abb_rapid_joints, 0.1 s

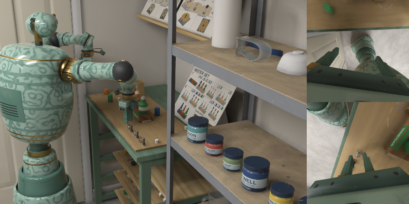R joints 50 107 -70 139 -121 73 104, 257 -410 62, 1 3 -100, 100 4 1, 28. L joints 107 -4 -81 99 141 -119 95, 327 -94 231, 0 0 -100, -76 -64 0, 110. Torso joints 319. Base. Camera -1301 -1531 873, 80 49 -35, 53 -85 0
T_ROB_R: MoveAbsJ [50.3,106.8,-69.6,139.1,-121.2,73.5,104.3], vmax, fine, tool0;
T_ROB_R: g_MoveTo 28.3;
T_ROB_L: MoveAbsJ [107.1,-4.4,-81.3,99.3,140.7,-118.6,95.2], vmax, fine, tool0;
T_ROB_L: g_MoveTo 110.0;
Set_torso [319.2];
Set_base [0.0,0.0,0.0];

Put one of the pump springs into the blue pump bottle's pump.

T_ROB_R: MoveAbsJ [50.1,106.7,-69.9,139.2,-121.8,73.3,104.7], vmax, fine, tool0;
